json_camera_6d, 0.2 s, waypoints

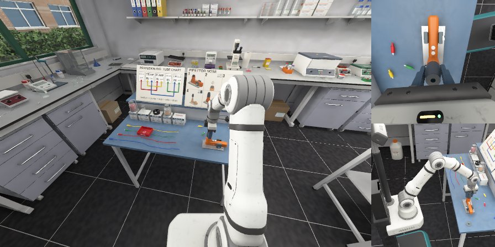R 161 75 833, 0 77 64, -10 64 -76, 37. Base. Head 0 40. Camera 1546, 0 -77 -64
{"arm": {"position": [0.161, 0.075, 0.833], "rotation": [0.995, 0.064, -0.072, -0.096, 0.640, -0.763], "gripper": 0.037}, "base": [0.000, 0.000, 0.000], "head": [0.001, 0.696]}

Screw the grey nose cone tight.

{"arm": {"position": [0.162, 0.075, 0.833], "rotation": [0.851, 0.342, -0.398, -0.525, 0.546, -0.653], "gripper": 0.028}, "base": [0.000, 0.000, 0.000], "head": [0.001, 0.696]}
